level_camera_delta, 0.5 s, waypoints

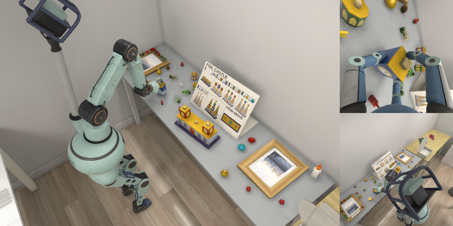R -211 1397 1468, 41 59 70, 89 -41 -18, 53, tips 0 -35 146, 28 17 146, -31 18 146. Base. Camera 1474, -8 75 65, 99 10 0

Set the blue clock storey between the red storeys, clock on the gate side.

R604373426503511497485t500517494i481489492m521485491
